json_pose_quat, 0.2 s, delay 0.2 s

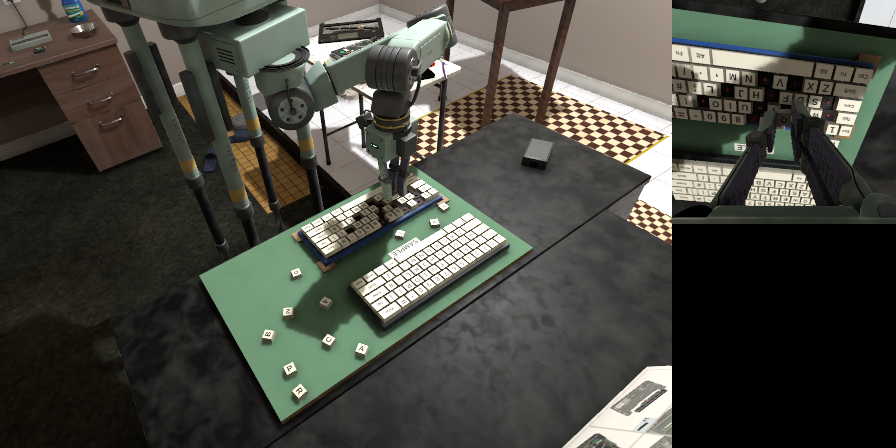R 571 -73 82, 0 -1 -100, 18 98 -1, 16. Base. Camera 950 -620 635, -51 51 -69, 77 63 -10
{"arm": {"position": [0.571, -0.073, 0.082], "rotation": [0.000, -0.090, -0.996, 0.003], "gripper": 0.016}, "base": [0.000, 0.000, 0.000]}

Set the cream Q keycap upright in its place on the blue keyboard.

{"arm": {"position": [0.592, -0.017, 0.073], "rotation": [-0.001, -0.145, -0.989, -0.001], "gripper": 0.010}}
